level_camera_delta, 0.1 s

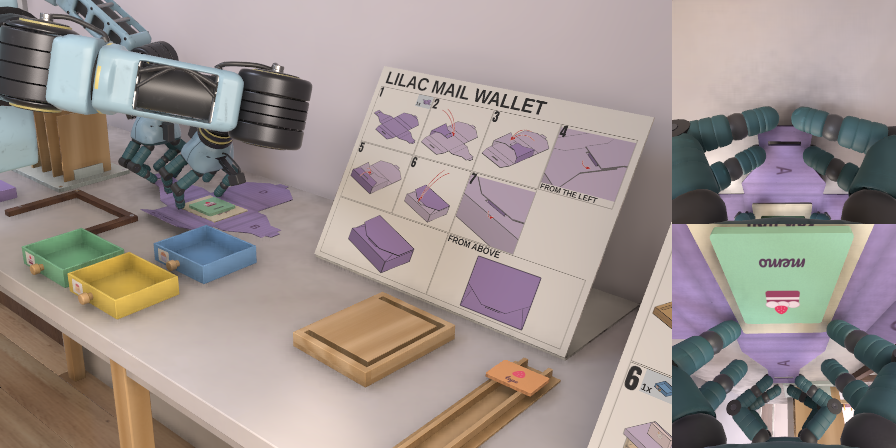R -249 501 1364, -37 85 37, -71 0 -71, 64, tips 19 -40 124, 19 40 124, -19 40 124, -19 -40 124. L -329 509 1445, -6 100 6, 71 0 71, 7, tips 19 13 106, 19 -11 106, -19 -22 110, -19 23 110. Base. Camera 521, 0 38 92, 100 0 0

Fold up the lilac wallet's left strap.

R500507500500500500498t501500500i500498501m500500500r500500500 L505479495510500510499t500500501i500500500m500507496r500491496 B500500500
